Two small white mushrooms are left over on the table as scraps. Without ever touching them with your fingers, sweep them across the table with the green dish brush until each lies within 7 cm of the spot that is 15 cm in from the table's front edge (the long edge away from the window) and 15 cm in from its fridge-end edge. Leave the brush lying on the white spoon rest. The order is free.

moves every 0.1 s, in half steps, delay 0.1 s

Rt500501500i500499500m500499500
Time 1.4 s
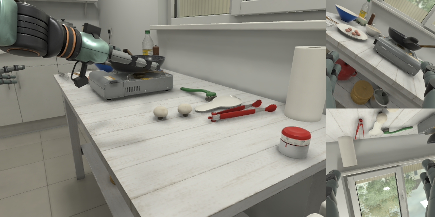C519 R483516392565529570429489570126t500425646i512574647m488574647e429464282 L351541485569507573567456440126t500575645i512426647m488426647e302494377

R508502512503504505500t500509500i500491500m500491500
R520508531508510512500t500512500i500488500m500488500 L500498500
R535514558514516519500t500511500i500489500m500489500
R551518582521522527500t500508499i500490499m500490499
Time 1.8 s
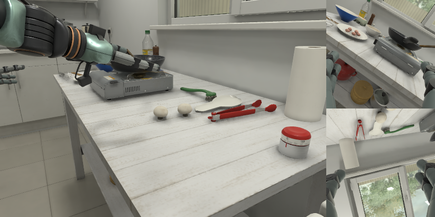C519 R485517396567530568433483572111t500435646i512563647m488563647e429467284 L351541485569507572567456440126t500575645i512426647m488426647e302494377

R561520600526528534500t500507500i500489500m500489500 L502500500
R566520609525530536500t500506500i500489500m500489500
R564518609525530536500t500506500i500488500m500488500
R565514611525530538500t500507500i500489500m500489500
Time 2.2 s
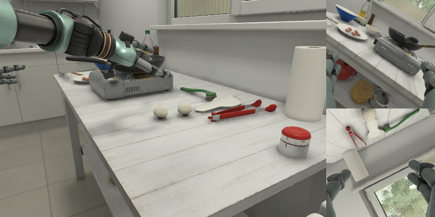C519 R498522416572534561455457578091t500443646i512551647m488551647e437484302 L351541485569507573567456440126t500575645i512426647m488426647e302494377

R567510612525532540500t500508500i500489500m500489500
R567506612525532540500t500508500i500488500m500488500
R567502613525532540500t500509500i500488500m500488500
R565500611525530540500t500509500i500488500m500488500
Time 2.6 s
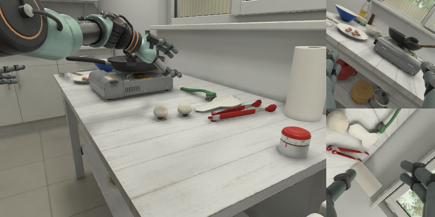C519 R512524439574544551487434574068t500452646i512537647m488537647e448495329 L351541486568507573567456441126t500575645i512426647m488426647e302494377

R565494611525530540500t500509500i500489500m500489500
R565490611526530542500t500511500i500494500m500494500
R563486611526530544500t500512500i500496500m500496500
R563484613527530546500t500512500
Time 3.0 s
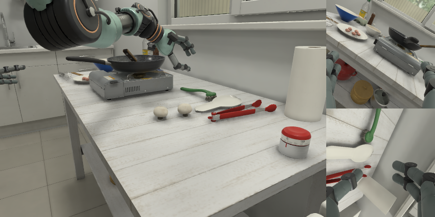C519 R525524462570556544523423560045t500464646i512526647m488526647e459494357 L351541486568507573567456441126t500575645i512426647m488426647e302494377

R558480606526528544500t500508498i500492498m500492498
R552478596524524542500t500504500i500499500m500499500
R542480576520518535500i500501500m500501500
R529484551515512526500
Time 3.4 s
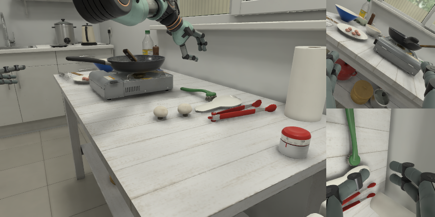C519 R537521484559568543556427539032t500473645i512522646m488522646e470482383 L351541486568507573567456441126t500575645i512426647m488426647e302494377

R515488527509506514500
hold
hold
R498498498500500500500
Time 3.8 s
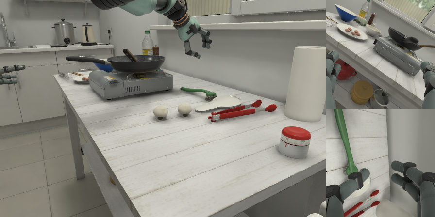C519 R540520489555571544564430533034t500473646i512525647m488525647e474475391 L351541485569507572567456440126t500575645i512426647m488426647e302494377

hold
hold
R498502498 L500502498
R498512498e500514502 L498512498e502516502
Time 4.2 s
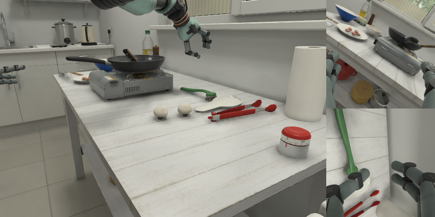C519 R540520489555571544564431533034t500473646i512525647m488525647e474475391 L351541486569507572567456440126t500575645i512426647m488426647e302494377

R498528498e500530502 L498528498e500532502
R498542498e500542502 L498542498e502544502
R498550498e499542504 L500552500e507546507
R500550498e499540504 L500550500e507546507
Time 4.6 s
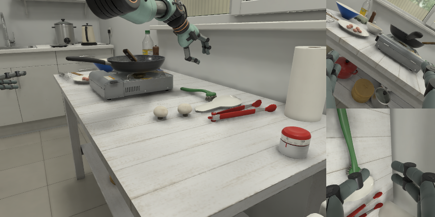C519 R540527489555571544564431533034t500473646i512525647m488525647e474480391 L351548485569507572567456440126t500575645i512426647m488426647e302499377

R500546498e500540502 L500544498e504544503
R498538498e500540502 L499540496e500544500
R498538498e500542502 L499540496e500544500
R498542498e500542502 L498542498e502544502
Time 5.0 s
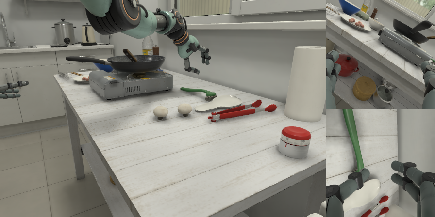C519 R540537489555571544564430533034t500473646i512525647m488525647e474489391 L351558485569507572567456440126t500575645i512426647m488426647e303508378

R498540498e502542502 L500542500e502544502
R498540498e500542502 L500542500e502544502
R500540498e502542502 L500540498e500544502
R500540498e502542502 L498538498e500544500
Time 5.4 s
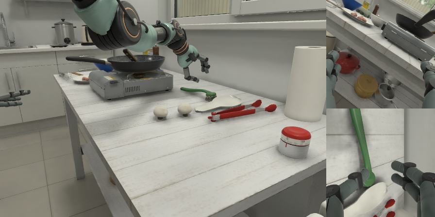C519 R540546489555571544564431533034t500473646i512525647m488525647e474498391 L351567486569507572567456440126t500575645i512426647m488426647e303517378

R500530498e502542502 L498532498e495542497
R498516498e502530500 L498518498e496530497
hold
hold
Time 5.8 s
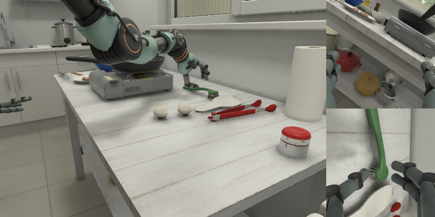C519 R540551489555571544564431533034t500473646i512525647m488525647e474506391 L351573485569507572567456440126t500575645i512426647m488426647e302525377

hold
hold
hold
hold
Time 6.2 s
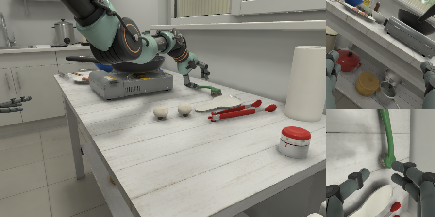C519 R540551489555571544564431533034t500473646i512525647m488525647e474506391 L351573485569507572567456440126t500575645i512426647m488426647e302525377

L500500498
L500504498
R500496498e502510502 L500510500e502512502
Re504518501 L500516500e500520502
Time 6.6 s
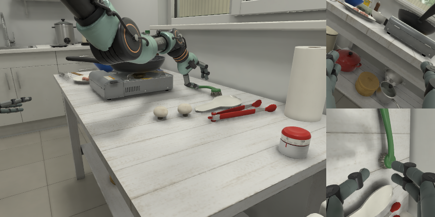C519 R540551489555571544564431533034t500473646i512525647m488525647e474506391 L351573485569507573567456440126t500575645i512426647m488426647e302525377

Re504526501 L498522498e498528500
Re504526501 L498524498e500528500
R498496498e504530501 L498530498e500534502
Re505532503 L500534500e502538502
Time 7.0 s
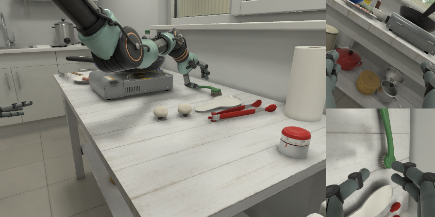C519 R540551489555571544564431533034t500473646i512525647m488525647e475511391 L351578485569507572567456440126t500575645i512426647m488426647e302530377

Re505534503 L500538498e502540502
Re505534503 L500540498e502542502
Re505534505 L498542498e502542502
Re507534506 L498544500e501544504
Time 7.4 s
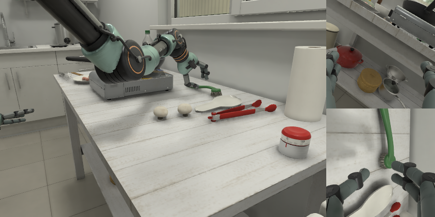C519 R540551489555571544564431533034t500473646i512525647m488525647e476518391 L351587485569507572567456440126t500575645i512426647m488426647e302538377

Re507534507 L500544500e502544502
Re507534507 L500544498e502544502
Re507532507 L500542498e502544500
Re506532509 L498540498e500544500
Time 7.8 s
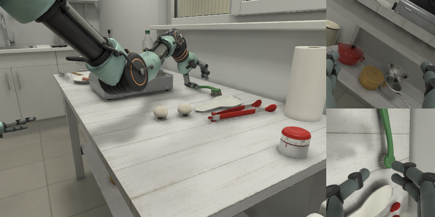C519 R540551489555571544564431533034t500473646i512525647m488525647e477526392 L351596485569507572567456440126t500575645i512426647m488426647e302547377

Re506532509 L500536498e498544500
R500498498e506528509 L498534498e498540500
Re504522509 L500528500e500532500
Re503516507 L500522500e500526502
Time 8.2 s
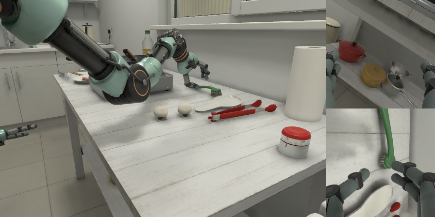C519 R540551489555571544564430533034t500473646i512525647m488525647e478532393 L351604485569507572567456440126t500575645i512426647m488426647e302556377

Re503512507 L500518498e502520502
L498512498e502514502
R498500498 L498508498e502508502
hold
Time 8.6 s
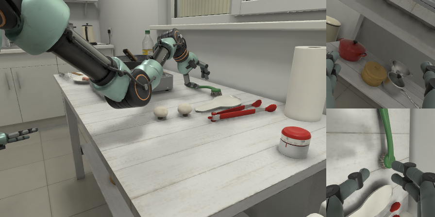C519 R540551489555571544564430533034t500473646i512525647m488525647e479535394 L351608485569507572567456440126t500575645i512426647m488426647e302560377

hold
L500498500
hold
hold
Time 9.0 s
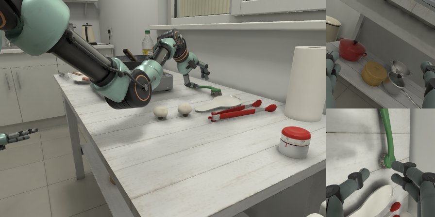C519 R540551489555571544564430533034t500473646i512525647m488525647e479536394 L351608485569507572567456440126t500575645i512426647m488426647e302560377

R507500516503498496500
R515500536506498491500
R525502556507498487500
R530506563509498486500
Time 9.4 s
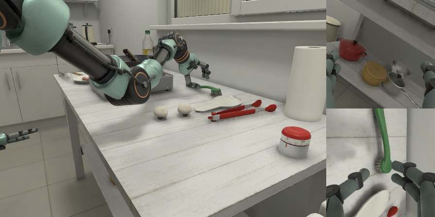C519 R542552494557568546561427532034t500473646i512525647m488525647e478534396 L351608485569507573567456440126t500575645i512426647m488426647e302560377

R531522557507498487500
R530536545506498491500
R522540531503498495500
R518534520
